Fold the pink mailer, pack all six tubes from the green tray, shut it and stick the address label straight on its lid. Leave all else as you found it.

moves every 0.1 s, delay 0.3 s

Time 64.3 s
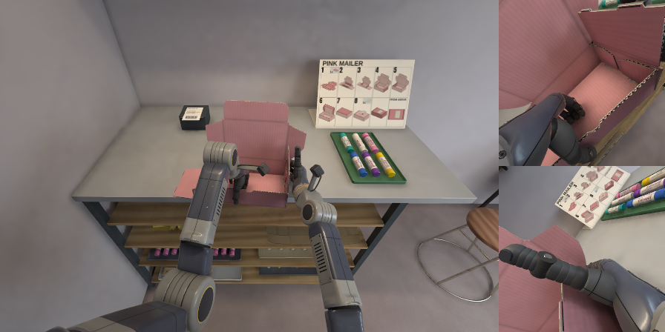C543 R524629388424512564565521573089t622502533i521605624m505606625r488608621l471604602e549637260 L493642370497599487475487404058t514495624i521423624m504422624r488424622l472422609e471621284 E500542

R497502497499500496500t500499500i501500500r500501500l500499500
R497502497499500494500t500499500l500499500
R497502498499501494500r500501500l500501500 L499512497
R497502498499500493500
R497502498499500491500t495490518i500499500
R497503498499500490500t477481548i500498501r500499500l501500500
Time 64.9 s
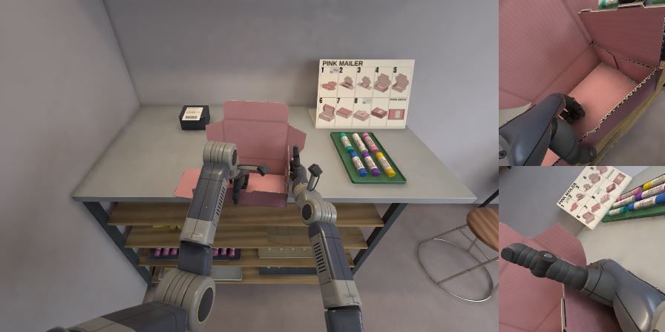C543 R524629387425516564566518573088t623504534i521608623m505606625r488608621l471603602e548637260 L493642370498599487475487404058t514495624i521423624m504422624r488424622l472422609e471621284 E500542

R497503498499500490500t451477567i500497501
R498502498499500490500t408487567i500496502
R498503499498500488500t424499544i500495502
R499504499498500485500t451507520
R499504499498499483500t482507505i501494502
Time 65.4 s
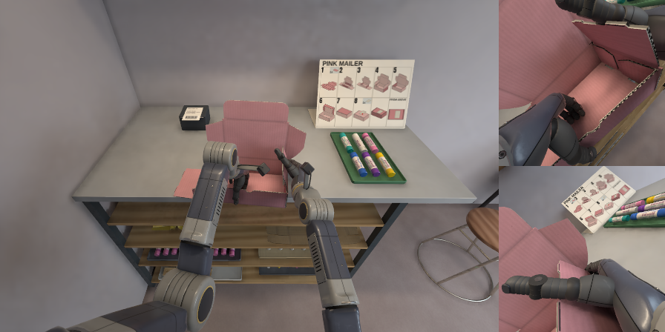C543 R524631387428528564568509573096t603488579i521609623m505606625r488607621l471604602e547637260 L493642370498599487475487404058t514495624i521423624m504422624r488424622l472422609e471621285 E500542

R502502496494497485500t492505502i501493502l501499501
R505500493490494487500t493503502i501493503l501498501
R508499491489493488500t494501501l500499501
R507500490489494489500t497499500i501494502l500501499e506497512
R504501490491497490500t498498499l500501499
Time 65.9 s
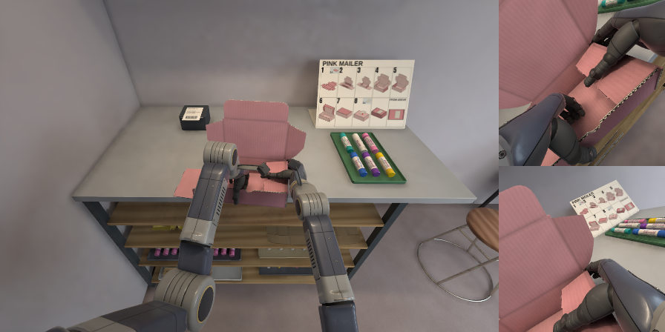C543 R525633387437549560568496574096t531487623i520608623m505606625r488607621l472604602e546636263 L493642370498599487475487404058t514496624i521423624m504422624r488424622l472422609e471621285 E500542

R501502490493500491500t499497499
R496504489496503492500t500496499
R494505490499505493500t502495498i500497501l499503498
R495504493500503495500t500496498l499504498
R497502498t499497499
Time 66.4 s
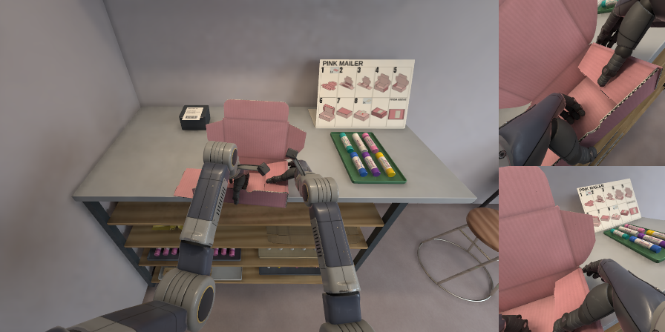C543 R528633381445570545562498578096t532488622i521605624m505606625r488607621l473601604e548635268 L493642370497599487475487404058t514496624i521422624m504422624r488424622l472422609e471621285 E500542

Rt496498499i500498500
Rt501498499
Rt488506503i500492503
R499501500t472517504
hold
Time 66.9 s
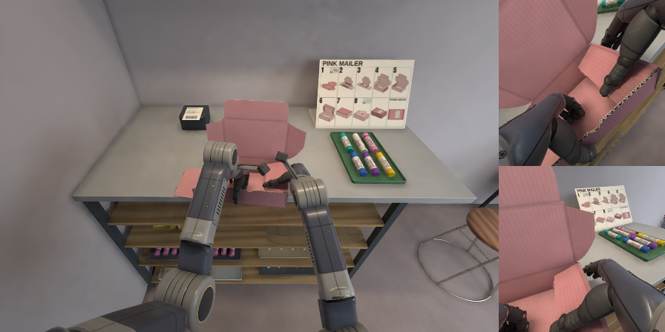C543 R527634378452574547566495575096t535483620i521604624m505606625r488607621l472604602e547635266 L493642370497599487475487404058t514496624i521422624m504422624r488424622l472422609e471621285 E500542

Rt483510501i501491502
Rt496501500i501490503
Rt500498499i501491502
Ri501492502
hold
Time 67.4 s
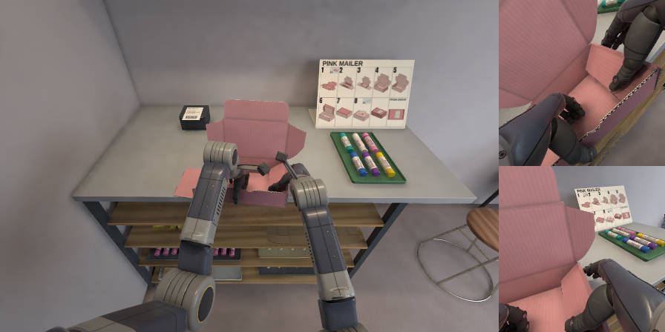C543 R527634378453574547566494575094t513496624i520603625m505606625r488607621l472604602e547635266 L493642370497599487475487404059t514496624i521422624m504422624r488424622l472422609e471621285 E500542

hold
hold
R497503499497505501500
R497503498495512502500
R497503498495515502500
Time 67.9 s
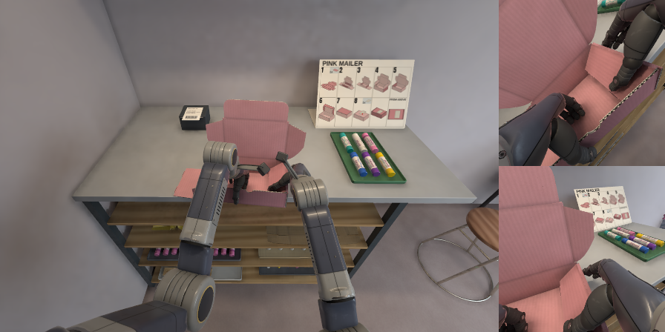C543 R527634379453574548566494575095t516493623i520600626m505606625r488607621l472604602e547635266 L493642370497599487475487404058t514496624i521422624m504422624r488424622l472422609e471621285 E500542

R497503498495515502500
R498503498495515502500t492505499i500498500
R499503498495515502500t488509498
R500502499496516502500t487512498i500499500
R501502499495516502500t490511498i500502500
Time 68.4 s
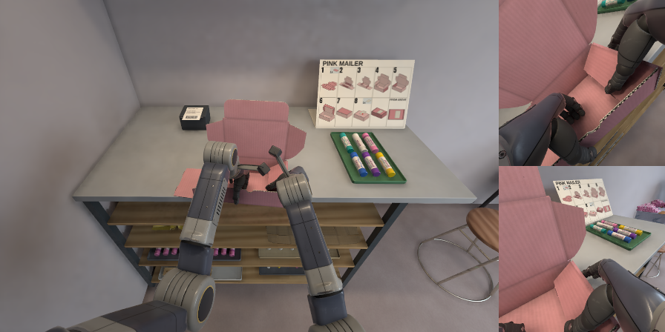C543 R527635377462577551582503557091t514493623i521593628m505606625r488607621l472605602e543634268 L494642370498599487475487404059t514496624i521422624m504422624r488424622l472422609e471621285 E500542

R501502499495515502500
R501502499495515502500
R500502499495516502500
R500502499495516502500
R500503499495515502500
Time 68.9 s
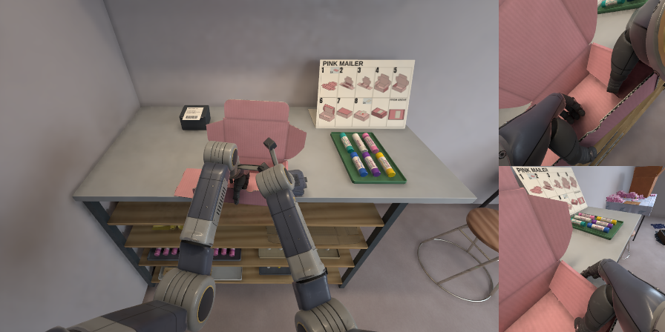C543 R527636377474580554595510530080t500504620i521590628m505606625r488607621l472605602e537630274 L494642370498599487475487404059t515496624i521422624m504422624r488424622l472422609e471621285 E500542

R500503499495514501500t500505499
R500502500497508501500t500505499
R500501500499502500500
hold
R501500501500500500500
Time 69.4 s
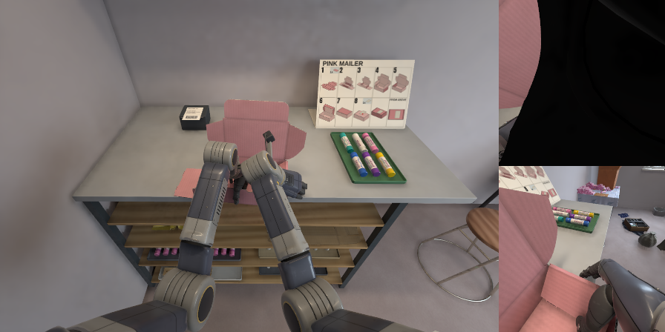C543 R528637375487584552599515501077t499507620i521591628m505606625r488607621l472605602e531624281 L494642370498599487475487404059t515496624i521422624m504422624r488424622l472422609e471621285 E500542

Rt500503500i500508498m499492500r500493501l500496503
Rt500505499i501500500m499481501r499484503l500487506
R500501500t500506499i501481502m499481501r498481503l496484507
Ri501481502m499489503r497481501l496483506
Ri500481500m499490502r498483500l497483504
